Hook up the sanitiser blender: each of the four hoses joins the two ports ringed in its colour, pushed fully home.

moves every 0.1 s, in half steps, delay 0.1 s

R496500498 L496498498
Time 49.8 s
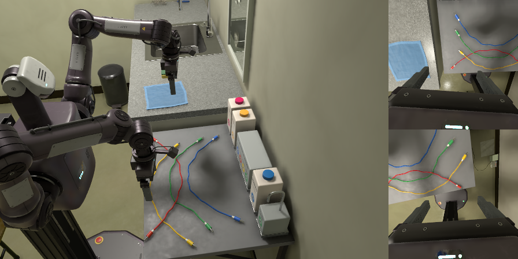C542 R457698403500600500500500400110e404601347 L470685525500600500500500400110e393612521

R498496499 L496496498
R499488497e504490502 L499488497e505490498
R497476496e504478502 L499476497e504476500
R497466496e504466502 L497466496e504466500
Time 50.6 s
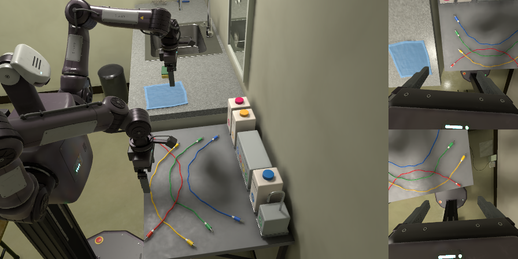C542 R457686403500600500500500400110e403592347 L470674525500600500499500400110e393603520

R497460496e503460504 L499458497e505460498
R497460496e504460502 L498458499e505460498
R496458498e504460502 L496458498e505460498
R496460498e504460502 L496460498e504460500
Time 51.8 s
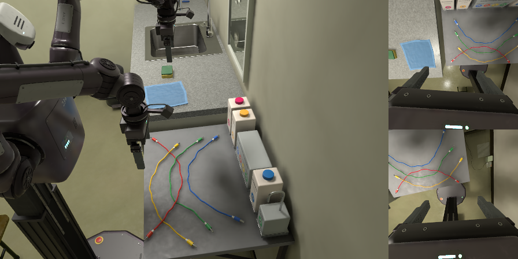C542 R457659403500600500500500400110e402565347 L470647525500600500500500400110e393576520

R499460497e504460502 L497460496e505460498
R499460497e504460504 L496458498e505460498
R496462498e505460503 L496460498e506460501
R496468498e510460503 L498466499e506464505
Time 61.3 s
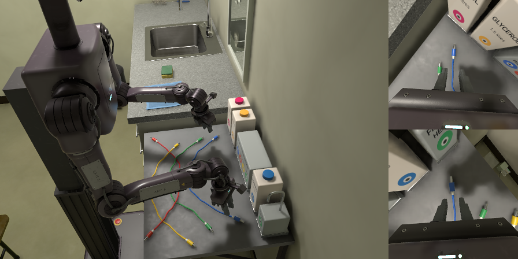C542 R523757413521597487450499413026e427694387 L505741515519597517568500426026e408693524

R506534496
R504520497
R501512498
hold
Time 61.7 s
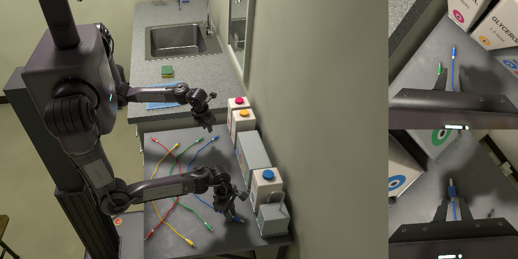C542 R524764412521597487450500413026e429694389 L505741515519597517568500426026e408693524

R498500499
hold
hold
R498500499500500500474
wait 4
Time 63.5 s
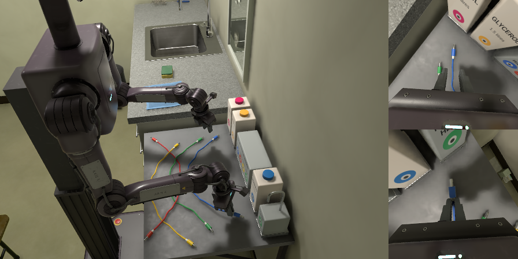C542 R524758413523597491465500406007e426694388 L505741515519597517568500426026e408693524

R502474532500438500500
R513488538501450498500
R526498537501472498500
R527504527500488500500
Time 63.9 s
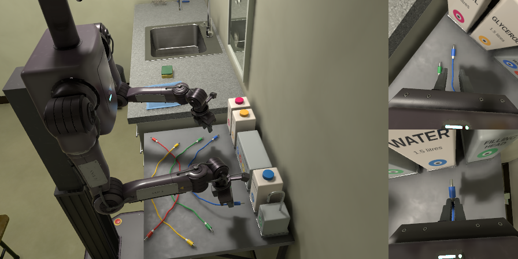C542 R525752419526597502507500400007e425694391 L505741515519597517568500426026e408693524

R520504514
R511502505
R506500501
R503498499
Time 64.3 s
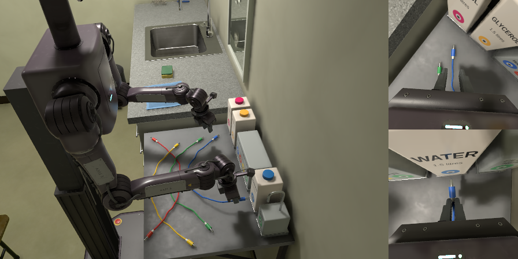C542 R530753423525597503513500401007e430694393 L505741515519597517568500426026e408693524

hold
hold
hold
R504496502
R508494502
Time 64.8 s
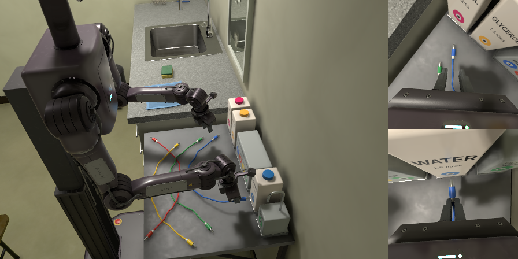C542 R531753423525597503512500401007e431694393 L505741515519597517568500426026e408693524

R508496502499500502500
R509498500
R511498501
R513498502
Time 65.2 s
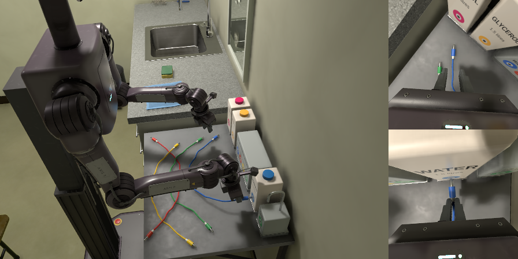C542 R533753424524597503512500401007e434693394 L505741515519597517568500426026e408693524

R514498503501500498500
R519496503500500496500
R525494504
R530492503501500494500
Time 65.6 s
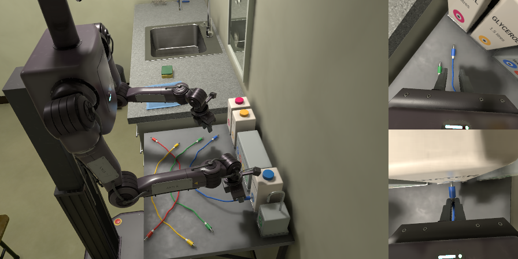C542 R535753424524597503512500401007e436692394 L505741515519597517568500426026e408693524

R532492503
R538490503503500490500
R547488505
R553488506
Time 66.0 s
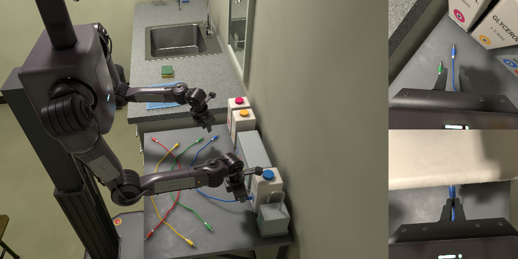C542 R536753424523597502513499401007e439691395 L504741515519597517568500426026e408693524

R551488505504502487500
hold
R545490504
hold
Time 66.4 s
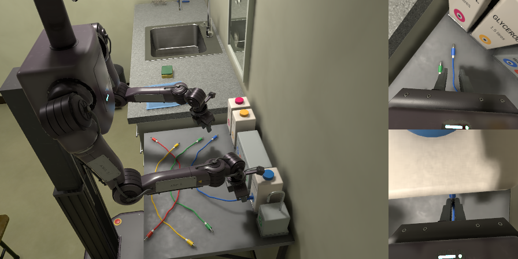C542 R537753424523597502513499401007e441691396 L504741515519597517568500426026e408693524

R542492505 L508506502
R528494503503502490500 L509516504500498500500
R513496502502502492500 L510530507500496500500
R502496501501500494500 L513556513500494500500
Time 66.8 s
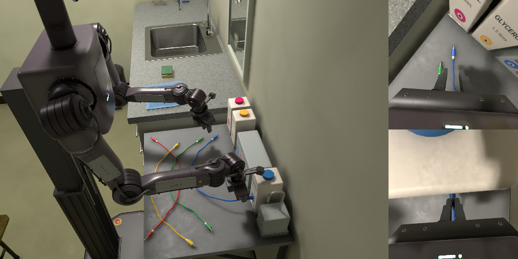C542 R537753424523597503513500401007e440691396 L505743515519597518568500427026e408693525

R496498500502500496500 L516576517500492500500
R494498499501500498500 L512574517
R494498499501500498519 L505560512
R496498500 L503542508499498497500
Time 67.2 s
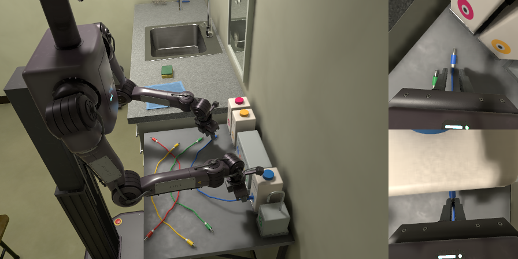C542 R537753424525597503512500401007e438692395 L509759519518597519571501430026e412692529

R497498501 L502530505
L501516503
L502508501
hold
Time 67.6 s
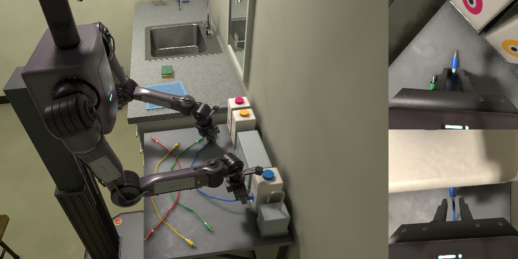C542 R537753424525597503512500401026e437692395 L509765520518597518572500431026e413691530

hold
hold
L498502499500500500500
L498502499500500500474
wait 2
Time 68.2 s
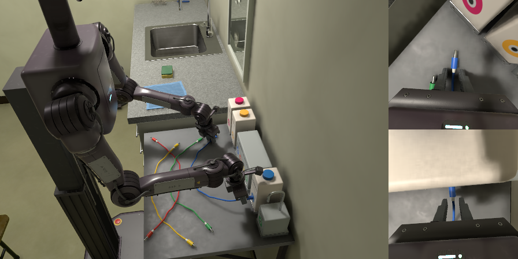C542 R537753424525597503512500401026e437692395 L509765520518597519572500431026e414691530

hold
hold
hold
R498498499 L501500498
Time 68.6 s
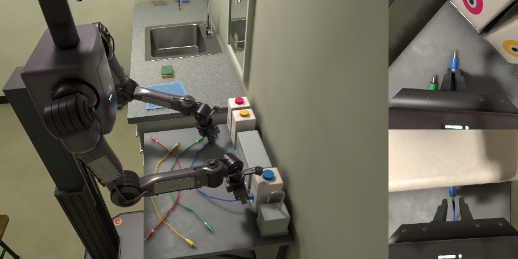C542 R537753424525597503512500401026e437692395 L509765520518597519572500431008e414691530

R496492498 L500494500
R490482497500502500500 L498484499
R470464494501510498500 L497466496500506500500
R446452487501524498500 L495448487500514500500
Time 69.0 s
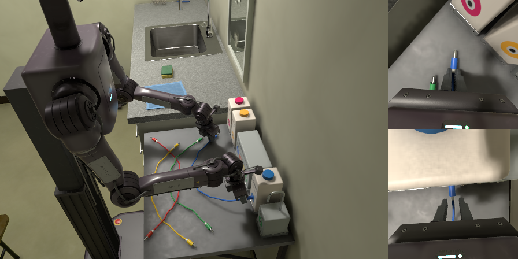C542 R536751424525597503512500401026e436692395 L510763520518597518572500431007e413691530

R424458478500544500500 L496432462500530500500
R410468473500560500500 L498430437500544500500
R410480471500568500500 L505446413500552500500
R411490472500570500500 L513468397499558502500
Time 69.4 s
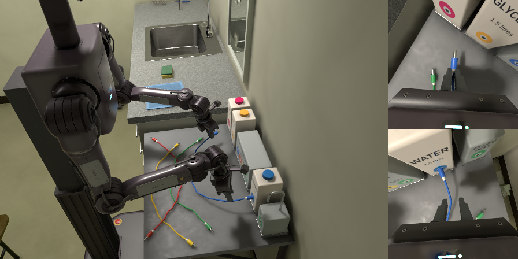C542 R521742420526597495481500402026e423694388 L509750512522597514556500417007e411693527

R411500472500570500500 L528492398499554502500
R414506471500566500500 L537512411500546500500
R430518474498554499500 L540522442500530500500e563484494
R453528479497540501500 L537526469500514500500e555484498
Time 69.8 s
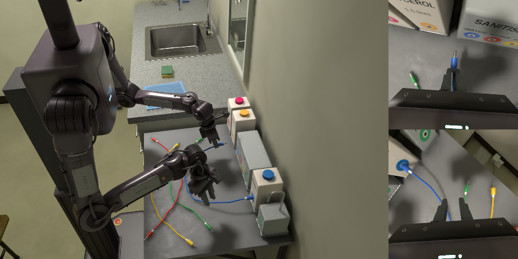C542 R502741414521596483435501424026e415691373 L515748491525597505519500402007e419692521

R477524488499524502500 L527520491
R493516496500512500500 L513512500
L505504503
L504498502
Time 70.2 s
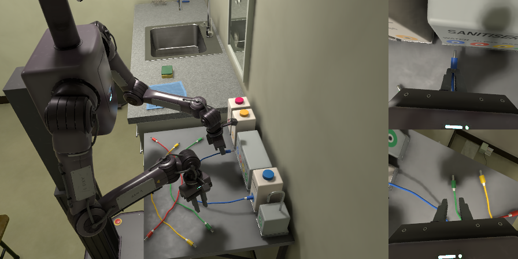C542 R496747410516596479420500440026e414690369 L522752487524597504513500401007e427690521

hold
L499498502
hold
hold
hold
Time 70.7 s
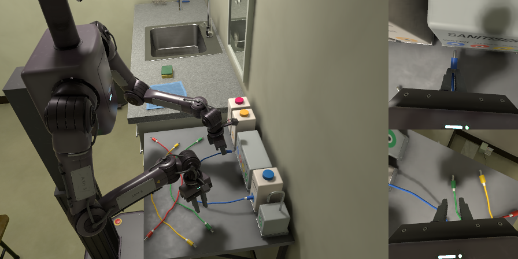C542 R496747410516596478420500440026e414690370 L522752487525597504513500401007e428690521

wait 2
L498500504
hold
L497498501
hold
L498498499
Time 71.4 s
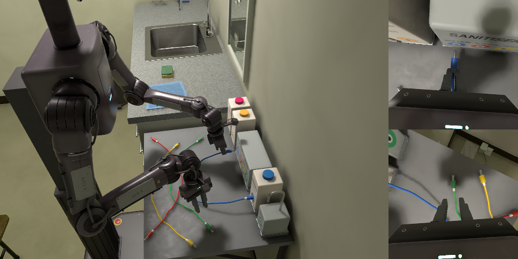C542 R496747410516596478420500440026e414690370 L522752488525597504513500401007e428690521

L504496500499500502500
L509496500499502502500
L512496499
L511498501
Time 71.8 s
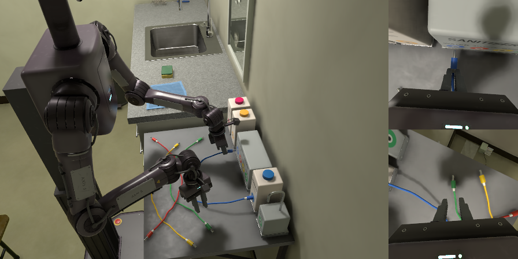C542 R496747410516596478420500440026e414690370 L524752488524597503512500401007e429689520

L513498502
L514498503
L508498502
L504496502498500499500
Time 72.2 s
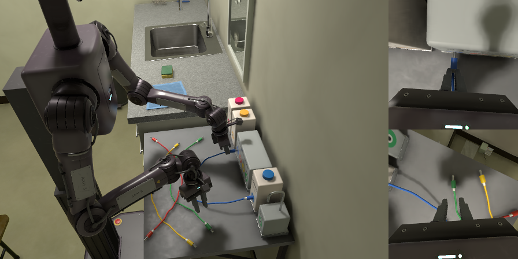C542 R496747410517596478420500440026e414690370 L527752488523597503512500401007e432688519

hold
hold
L510496503
L517494502500500496500
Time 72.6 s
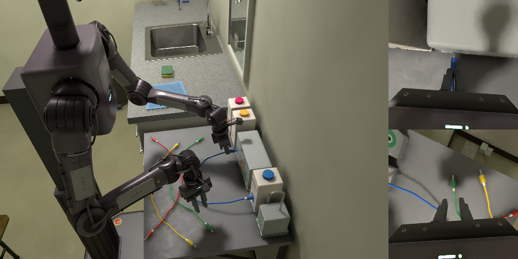C542 R496747410517596478420500440026e415690370 L527752488523597502512500401007e432688519

L523494503
L530492503501500494500
R500500500 L530492503501500494500
L538490505500498491500
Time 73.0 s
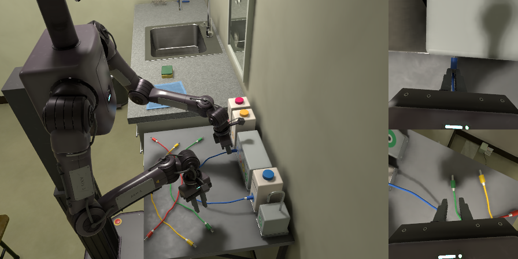C542 R496746410517596478420500440026e415690370 L528752488523597503511501401007e435687518

L544490506
L550488507499498488500
L548490506
L544488506497498487500
